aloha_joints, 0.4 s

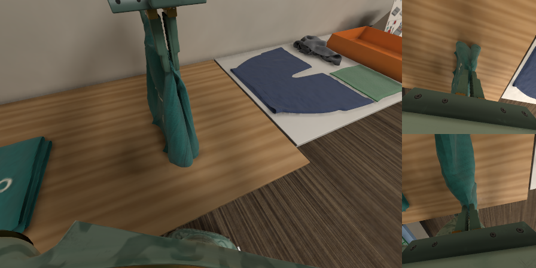R joints 132 -7 -79 73 -113 132 6, 412 98 330, 0 0 -100, 52 -85 0, 5. L joints 138 21 -112 53 -106 129 14, 611 214 334, 0 -1 -100, 52 -85 1, 6. Torso joints 225. Base. Head 9 54. Camera 189 11 448, 58 9 -81, 15 -99 0
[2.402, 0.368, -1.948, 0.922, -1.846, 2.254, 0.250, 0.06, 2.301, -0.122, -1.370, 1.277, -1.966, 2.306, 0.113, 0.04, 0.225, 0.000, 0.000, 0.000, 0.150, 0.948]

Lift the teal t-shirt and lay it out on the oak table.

[2.348, 0.262, -1.942, 0.796, -1.840, 2.239, 0.243, 0.05, 2.266, -0.030, -1.392, 1.356, -1.970, 2.285, 0.102, 0.00, 0.225, 0.000, 0.000, 0.000, 0.150, 0.947]
